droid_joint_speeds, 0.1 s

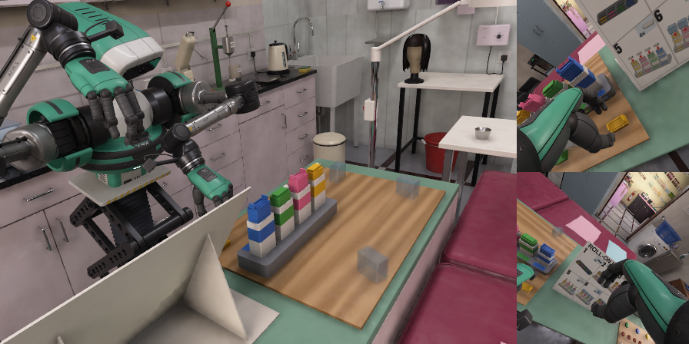R joints 113 57 -51 99 77 -107 35, 522 -281 359, 1 0 -100, 100 -1 1, 38, tips 15 20 125, 24 73 125, 6 73 126, -10 41 66, -21 39 59. L joints 110 8 -95 94 58 -84 90, 530 -104 80, 1 0 -100, -100 -1 -1, 44, tips 15 -17 124, 24 -77 125, 6 -77 125, -10 -41 66, -22 -39 60. Torso joints 161. Base. Camera 1114 -637 546, -58 71 -40, 79 60 -9

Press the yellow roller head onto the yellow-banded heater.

[0.00, -0.01, 0.00, 0.00, 0.00, 0.00, 0.00, 0.61, 0.000, 0.000, 0.000, 0.000, 0.000, 0.000, 0.000, 0.000, 0.000, 0.000, 0.000, 0.000, 0.000, 0.000, 0.000, -0.02, 0.01, -0.11, -0.01, -0.04, 0.11, 0.05, 0.53, 0.000, 0.000, 0.000, 0.000, 0.000, 0.000, 0.000, 0.000, 0.000, 0.000, 0.000, 0.000, 0.000, 0.000, 0.000, 0.000, 0.000, 0.000, 0.00]
